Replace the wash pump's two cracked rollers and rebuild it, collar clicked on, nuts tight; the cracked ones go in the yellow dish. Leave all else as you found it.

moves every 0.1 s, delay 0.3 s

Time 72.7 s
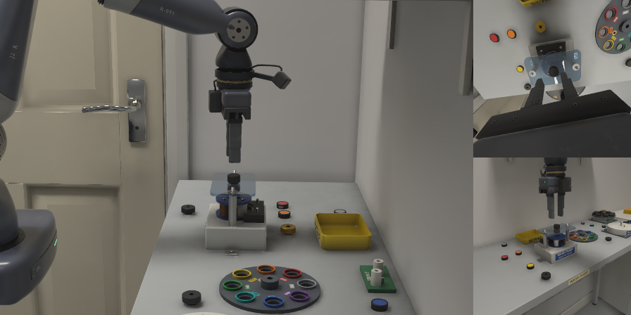C516 R496589557500600500504500400035e420496545

hold
hold
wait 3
R499507500
R499514500
R499516500
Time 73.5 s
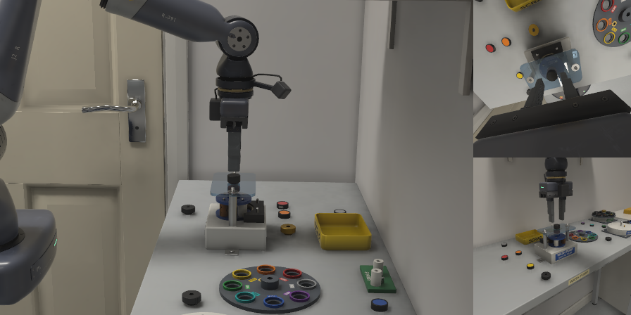C516 R496591557500600500497500400035e421496545

R499511500
R499506500
hold
hold
R499499499500500500479
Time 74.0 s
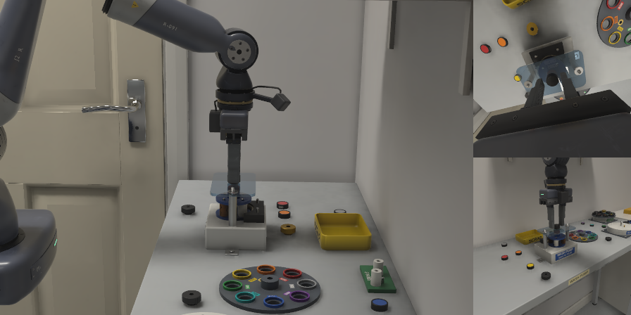C516 R496597557500600500497500400035e424497546

hold
hold
hold
hold
hold
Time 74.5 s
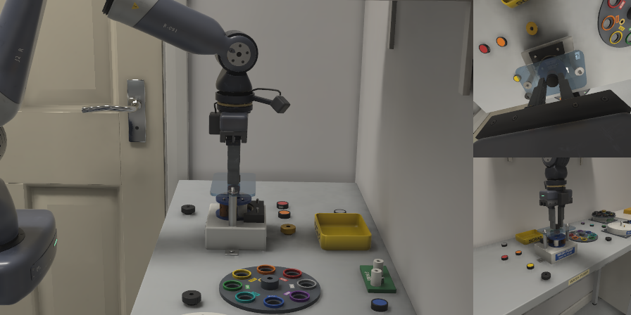C516 R496598557500600500497500400023e424497546

R500495500
R500490500
R499486499
R499485499
R498481496
R496478493
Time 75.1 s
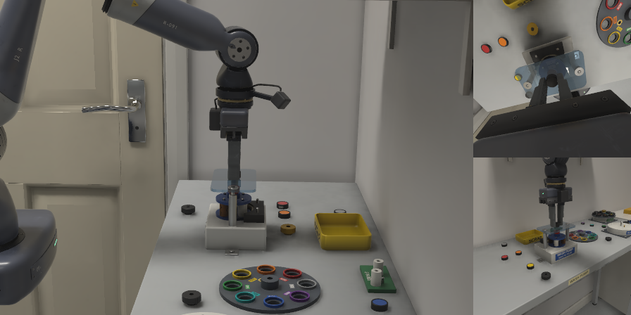C516 R496594557500600500497500400022e423497546

R494480488
R492485483
R488490475
R485495469
R482502464
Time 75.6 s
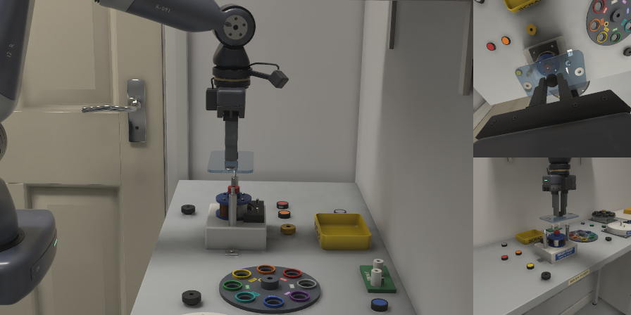C516 R494586554500600500497500400022e418495544

R481507462
R481511463
R482515464
R484520467
R485525470
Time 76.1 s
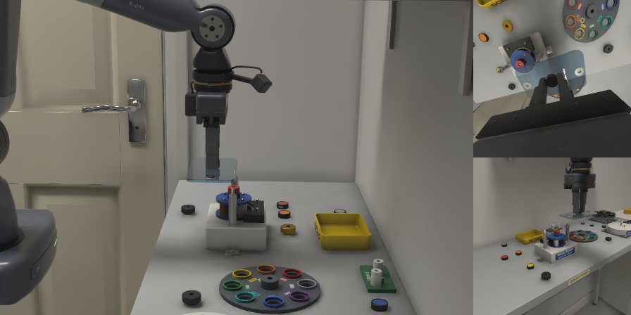C516 R486586536500600500497500400022e411492539

R488531475
R490535481
R493538487500500500500
R496538493
R498535497
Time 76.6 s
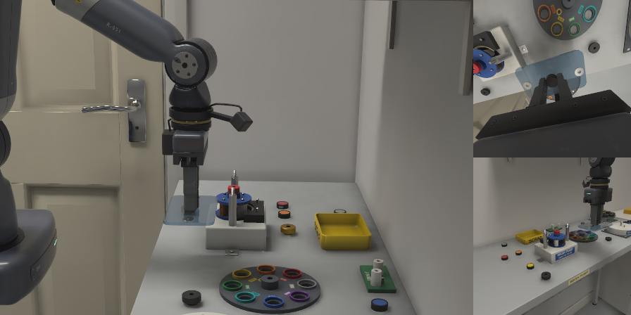C516 R479600520500600500497500400022e411492534

R499529499
R499523500
R499516500
R499511500
R500507500
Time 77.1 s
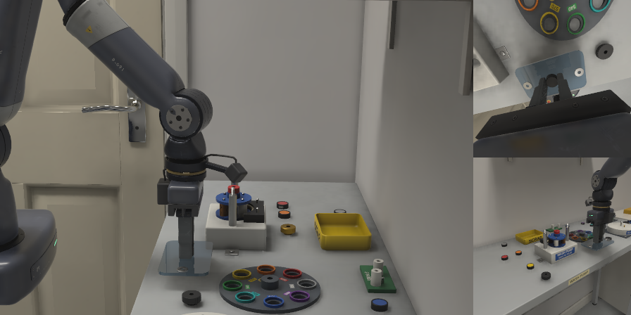C516 R477618517500600500497500400022e422497530

R500504500
hold
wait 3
R499500500500500500511
hold
hold
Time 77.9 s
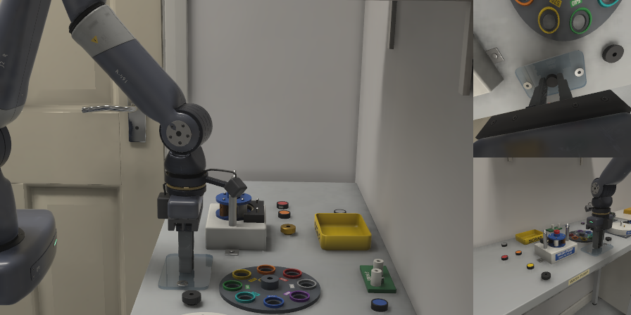C516 R477623517500600500497500400022e426499529

hold
R500493500
R500483500
R502472505
R507464514
